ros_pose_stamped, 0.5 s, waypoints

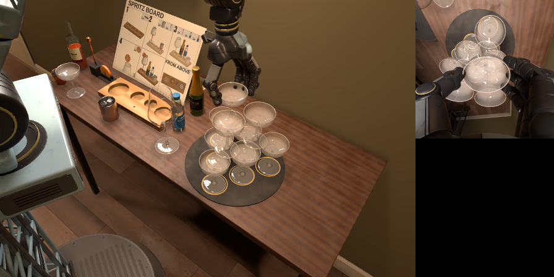R 622 35 254, 4 -16 -99, 99 17 1, 81, tips 0 -50 177, 30 43 179, 0 54 179, -30 46 179. Base. Camera 223 -586 832, 32 61 -72, 89 -46 0
pose: {position: {x: 0.6216, y: 0.0353, z: 0.2539}, orientation: {x: 0.642, y: 0.762, z: -0.051, w: 0.067}}
gripper: {position: 0.0808}
thumb: {thumb_x: 0.0000, thumb_y: -0.0501, thumb_z: 0.1767}
index: {index_x: 0.0303, index_y: 0.0427, index_z: 0.1793}
middle: {middle_x: 0.0000, middle_y: 0.0539, middle_z: 0.1792}
ring: {ring_x: -0.0303, ring_y: 0.0465, ring_z: 0.1790}
base: {forward: 0.0000, left: 0.0000, turn_left: 0.000}

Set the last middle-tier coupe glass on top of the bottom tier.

pose: {position: {x: 0.6177, y: 0.0299, z: 0.2388}, orientation: {x: 0.642, y: 0.762, z: -0.051, w: 0.067}}
gripper: {position: 0.0658}
thumb: {thumb_x: 0.0000, thumb_y: -0.0434, thumb_z: 0.1769}
index: {index_x: 0.0303, index_y: 0.0393, index_z: 0.1789}
middle: {middle_x: 0.0000, middle_y: 0.0483, middle_z: 0.1791}
ring: {ring_x: -0.0303, ring_y: 0.0435, ring_z: 0.1794}
